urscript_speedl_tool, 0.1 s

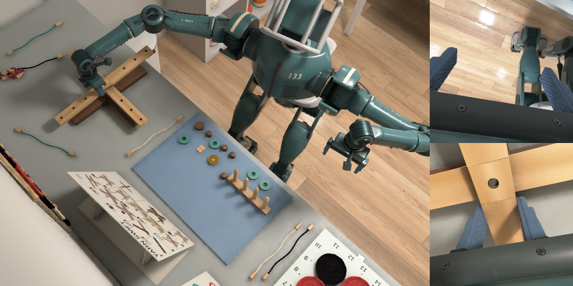R -428 1482 978, 6 100 6, 70 0 -71, 40. L 472 1340 610, 0 100 1, -82 0 57, 110. Base. Camera 2370, 3 89 45, 100 -3 0

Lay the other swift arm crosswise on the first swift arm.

speedl(in_tool([-0.001, 0.008, 0.015, 0.05, -0.28, 0.00]), a=5) # right
rq_move(188) # right
speedl(in_tool([0.000, 0.000, 0.000, 0.00, 0.00, 0.00]), a=5) # left
rq_move(0) # left
set_base([0.000, 0.000, 0.00])
